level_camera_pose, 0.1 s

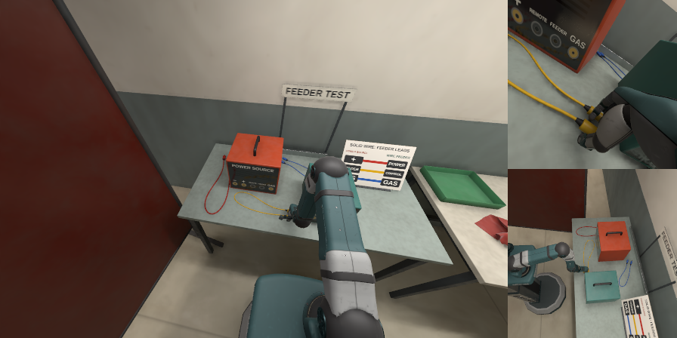R 207 924 483, -16 99 4, 29 0 96, 19, tips 15 23 124, 15 70 125, 6 44 74. Base. Camera 1749, 0 73 68, 100 0 0
R552731371484599504529500596019t500500500i500500500m500500500 B500500500

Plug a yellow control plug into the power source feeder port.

R552733371485599505529500596019t500500499
